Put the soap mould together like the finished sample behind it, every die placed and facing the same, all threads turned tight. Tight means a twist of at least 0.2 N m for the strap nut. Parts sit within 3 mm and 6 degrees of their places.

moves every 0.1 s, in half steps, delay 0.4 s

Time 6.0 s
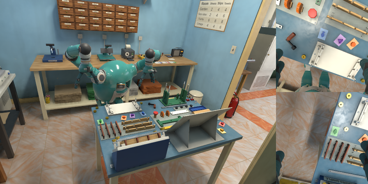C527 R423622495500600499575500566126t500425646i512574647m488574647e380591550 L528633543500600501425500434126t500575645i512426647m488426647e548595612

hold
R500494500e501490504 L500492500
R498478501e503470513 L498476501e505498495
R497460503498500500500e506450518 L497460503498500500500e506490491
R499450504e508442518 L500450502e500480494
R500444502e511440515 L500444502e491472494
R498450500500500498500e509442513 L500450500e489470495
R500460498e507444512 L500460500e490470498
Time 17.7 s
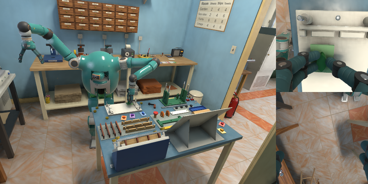C527 R311605537500600499599500517126t500425646i512574647m488574647e309567610 L498694569496600503535504406010t500514645i512489646m488486647e550611617

hold
hold
hold
Lt500491496i500505498m500509496
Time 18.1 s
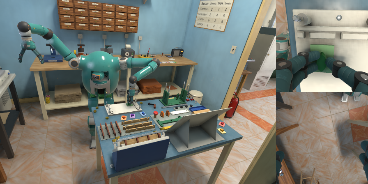C527 R311605537500600499599500517126t500425646i512574647m488574647e309567610 L498697569496600503534504406010t500514645i512489646m488486647e550612616

Lt500497499i500502499m500503499
L500500500t500501500i500499500m500499500
Lt500502500i500498500m500498500
Lt500502500i500498500m500498500
hold
Lt500504500i500496500m500496500
L500496500t500507500i500491500m500494500
L500488500t500506500m500494500
L500472500
L499456496t500503500i500495500m500496500
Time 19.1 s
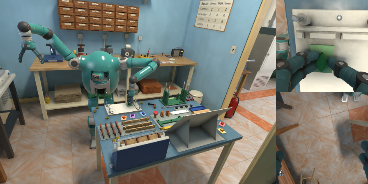C527 R311605537500600499599500517126t500425646i512574647m488574647e309567610 L498697569496600503534504406016t500518645i512486646m488483647e550612616

L494450473500496500500t500503500i500496500m500496500
L489454443499492498500t500503500e481486460
L482472414501488497500e470492430
L477490392499484498500
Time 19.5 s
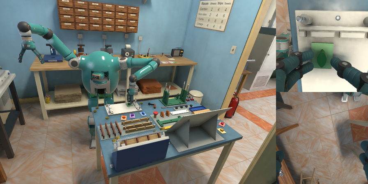C527 R311605537500600499599500517126t500425646i512574647m488574647e309567610 L498692569496600503534504406029t500524645i512478646m488477647e550610617

L476500382499482496500
L476500382499482496500
L475500386497482497500
L478502394497484497500
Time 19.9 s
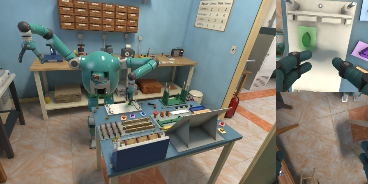C527 R311605537500600499599500517126t500425646i512574647m488574647e309567609 L495685554497600503541504409035t500526645i512475646m488474647e546608609

L485514425497488499500
L492524461e472510471
L498520486497498499500
L501506496
